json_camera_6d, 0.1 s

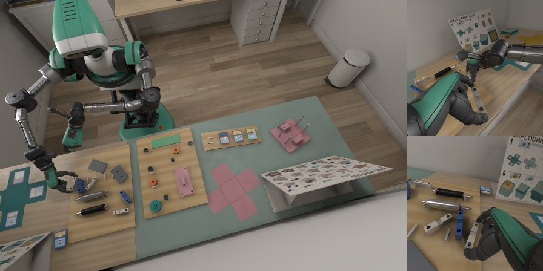R -681 251 1006, 47 40 79, -2 90 -44, 43, tips 15 7 124, 14 85 125, 6 44 70, -10 40 62, -21 39 56. L -668 45 985, -40 36 84, 9 -90 43, 45, tips 17 -4 125, 16 -83 125, 6 -45 62, -10 -43 56, -22 -42 51. Base. Camera 1021, -4 -43 -90
{"right": {"position": [-0.681, 0.251, 1.006], "rotation": [0.883, -0.188, -0.429, -0.022, 0.899, -0.438], "gripper": 0.043, "thumb": [0.015, 0.007, 0.124], "index": [0.014, 0.085, 0.125], "middle": [0.006, 0.044, 0.070], "ring": [-0.010, 0.040, 0.062], "little": [-0.021, 0.039, 0.056]}, "left": {"position": [-0.668, 0.045, 0.985], "rotation": [-0.911, -0.253, -0.326, 0.094, -0.897, 0.432], "gripper": 0.045, "thumb": [0.017, -0.004, 0.125], "index": [0.016, -0.083, 0.125], "middle": [0.006, -0.045, 0.062], "ring": [-0.010, -0.043, 0.056], "little": [-0.022, -0.042, 0.051]}, "base": [0.000, 0.000, 0.000]}

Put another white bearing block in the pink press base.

{"right": {"position": [-0.681, 0.251, 1.007], "rotation": [0.883, -0.187, -0.429, -0.022, 0.899, -0.438], "gripper": 0.028, "thumb": [0.016, 0.037, 0.121], "index": [0.018, 0.054, 0.120], "middle": [0.006, 0.044, 0.068], "ring": [-0.010, 0.040, 0.059], "little": [-0.021, 0.040, 0.054]}, "left": {"position": [-0.668, 0.045, 0.984], "rotation": [-0.911, -0.253, -0.326, 0.094, -0.897, 0.432], "gripper": 0.030, "thumb": [0.018, -0.036, 0.122], "index": [0.018, -0.053, 0.119], "middle": [0.006, -0.045, 0.062], "ring": [-0.011, -0.043, 0.056], "little": [-0.021, -0.041, 0.052]}, "base": [0.000, 0.000, 0.000]}
